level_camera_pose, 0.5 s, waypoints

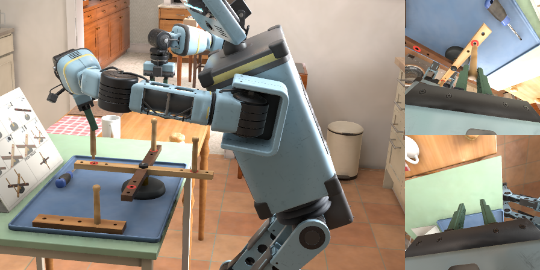R -144 543 2093, -1 100 0, 99 1 -11, 35. L -319 546 1703, 32 94 11, -32 0 95, 19. Base. Camera 759, 1 32 95, 100 -4 0
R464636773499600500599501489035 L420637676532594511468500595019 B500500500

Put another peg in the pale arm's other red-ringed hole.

L421640675532594511468500595000
